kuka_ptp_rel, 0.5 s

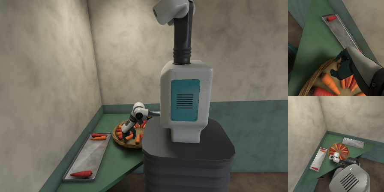R joints -23 14 132 14 -80 -14, 284 -261 95, -11 -16 -98, 92 36 -16, 19, tips 15 23 124, 15 71 125, 7 43 74, -9 40 65, -22 40 59. Torso joints 453. Base. Camera 45 610 717, 14 -93 -34, -99 -13 -5

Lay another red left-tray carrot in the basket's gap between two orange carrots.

PTP_REL {A1 23.41, A2 -11.69, A3 -17.77, A4 13.89, A5 -14.93, A6 -31.11}
GRIP(18.9)
SET_little({little_x 0.8, little_y -1.0, little_z 1.0})
